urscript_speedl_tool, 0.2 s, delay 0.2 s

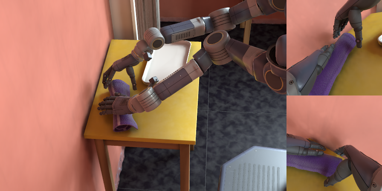R -173 1215 1301, -17 93 -32, -98 -19 -2, 96, tips 15 -12 123, 21 104 125, 4 106 125, -13 106 121, -28 104 102. L -151 1262 1195, -2 97 25, 90 13 -42, 28, tips 56 -104 73, 27 -142 98, 4 -152 104, -17 -145 97, -40 -123 85. Base. Camera 2008, -5 70 71, 100 7 0

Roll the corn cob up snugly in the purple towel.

speedl(in_tool([0.000, 0.000, 0.000, 0.00, 0.00, 0.00]), a=5) # right
rq_move(0) # right
set_thumb([0.000, 0.000, 0.000]) # right
set_index([0.000, 0.000, 0.000]) # right
set_middle([0.000, 0.000, 0.000]) # right
set_ring([0.000, 0.000, 0.000]) # right
set_little([0.000, 0.000, 0.000]) # right
speedl(in_tool([-0.064, 0.086, -0.136, 0.00, 0.00, 0.00]), a=5) # left
rq_move(175) # left
set_thumb([0.002, -0.002, -0.009]) # left
set_index([0.000, 0.000, 0.000]) # left
set_middle([0.000, 0.000, 0.000]) # left
set_ring([0.000, 0.000, 0.000]) # left
set_little([0.000, 0.000, 0.000]) # left
set_base([0.000, 0.000, 0.00])
